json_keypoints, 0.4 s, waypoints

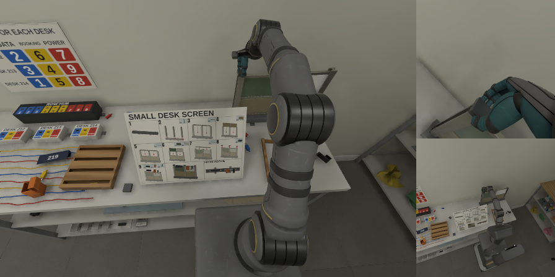R 631 -17 288, 2 2 -100, 100 3 2, 26, tips 13 20 104, 18 59 105, 3 59 105. Base. Camera 13 154 694, 59 -4 -81, -6 -100 0
{"arm": {"points": [628.3, -19.4, 407.7, 607.8, -18.0, 287.3, 654.0, -16.5, 288.3], "thumb": [12.8, 20.0, 104.3], "index": [17.8, 58.8, 104.8], "middle": [3.1, 59.0, 105.1]}, "base": [0.0, 0.0, 0.000]}

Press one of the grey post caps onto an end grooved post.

{"arm": {"points": [632.0, -14.7, 402.2, 616.9, -15.0, 282.1, 648.2, -13.8, 282.2], "thumb": [13.0, 35.7, 100.3], "index": [17.9, 49.0, 102.7], "middle": [4.0, 54.0, 104.0]}, "base": [0.1, 0.2, 0.000]}
